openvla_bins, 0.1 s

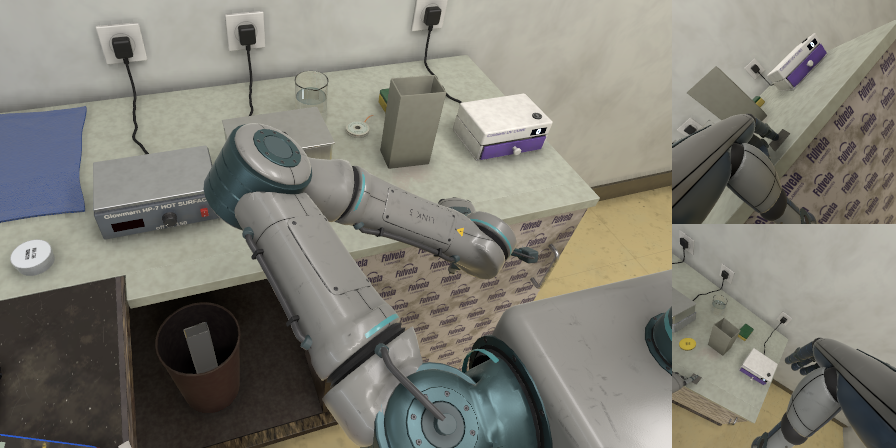R 408 -312 612, -4 74 67, -22 -66 72, 93, tips 15 -10 122, 21 103 119, 4 105 123, -13 105 119, -28 101 98. L 207 25 930, -5 46 89, -3 89 -46, 66, tips 15 10 122, 15 -107 117, 7 -36 87, -9 -31 78, -19 -32 71. Camera 1439, 5 -68 -73

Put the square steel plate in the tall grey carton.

128 128 128 128 128 128 255 128 128 128 128 128 128 128 128 128 128 128 128 128 128 128 133 132 127 140 129 128 136 128 123 129 128 132 129 128 129 126 128 129 126 129 129 126
